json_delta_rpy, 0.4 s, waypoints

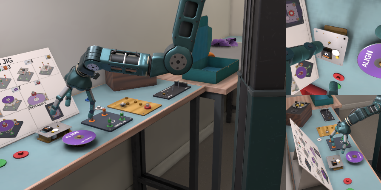R 531 -73 99, 39 -5 -92, -46 86 -24, 108, tips 0 -28 152, 68 39 153, -70 40 153. Base. Camera 173 1089 543, 7 -94 -32, -100 -7 -3

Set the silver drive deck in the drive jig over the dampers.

{"arm": {"position": {"x": 70.4, "y": 7.8, "z": -36.0}, "rotation": {"roll": -0.1, "pitch": 17.1, "yaw": 20.7}, "thumb": {"thumb_x": 0.0, "thumb_y": 0.4, "thumb_z": 0.0}, "index": {"index_x": -0.3, "index_y": 0.1, "index_z": 0.2}, "middle": {"middle_x": 0.7, "middle_y": -0.1, "middle_z": 0.3}}, "base": {"forward": -0.2, "left": 0.0, "turn_left": 0.0}}
